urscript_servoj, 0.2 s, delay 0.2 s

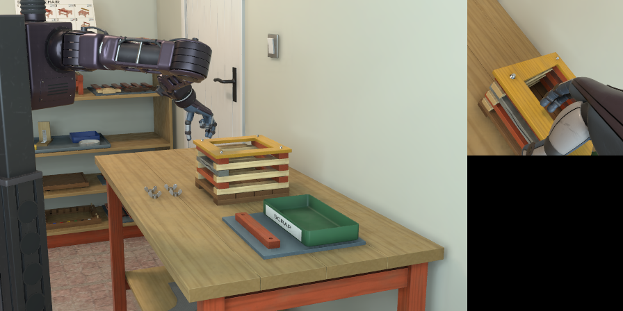R joints 83 83 -104 139 35 -70 87, 389 -282 184, 1 2 -100, 95 -30 0, 54, tips 13 6 105, 20 73 105, 5 73 105, -8 34 55, -18 33 49. Torso joints 715. Base. Camera -1029 -1426 544, 79 57 -23, 58 -81 -1
servoj([1.4405, 1.4454, -1.8183, 2.4222, 0.6031, -1.2216, 1.5247])
rq_move(83)
set_thumb([0.013, 0.006, 0.105])
set_index([0.020, 0.073, 0.105])
set_middle([0.005, 0.073, 0.105])
set_ring([-0.008, 0.034, 0.055])
set_little([-0.018, 0.033, 0.049])
set_torso([0.715])
set_base([0.000, 0.000, 0.0000])

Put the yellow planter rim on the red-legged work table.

servoj([1.4681, 1.3264, -1.8497, 2.2952, 0.6397, -1.3916, 1.7685])
rq_move(78)
set_thumb([0.013, 0.005, 0.105])
set_ring([-0.008, 0.034, 0.056])
set_little([-0.018, 0.033, 0.050])
set_base([0.000, 0.000, -0.0002])
